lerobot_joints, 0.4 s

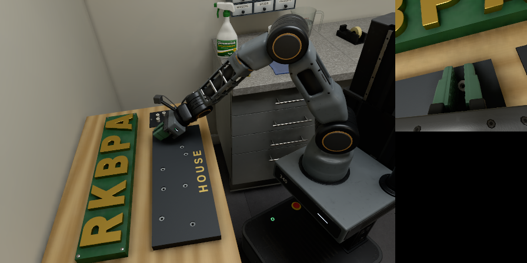R joints 44 26 113 -54 -19 -140, 498 -354 898, 73 -35 -58, -42 -91 1, 13. Torso joints 406. Base. Camera 654 380 1523, -29 -70 -65, -89 45 -9
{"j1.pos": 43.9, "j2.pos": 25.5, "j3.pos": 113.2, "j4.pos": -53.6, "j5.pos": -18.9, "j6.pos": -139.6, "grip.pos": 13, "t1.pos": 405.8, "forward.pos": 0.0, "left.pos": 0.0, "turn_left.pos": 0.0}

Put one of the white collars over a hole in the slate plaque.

{"j1.pos": 43.9, "j2.pos": 25.6, "j3.pos": 113.2, "j4.pos": -53.4, "j5.pos": -19.0, "j6.pos": -139.9, "grip.pos": 24, "t1.pos": 405.7, "forward.pos": 0.0, "left.pos": 0.0, "turn_left.pos": 0.0}
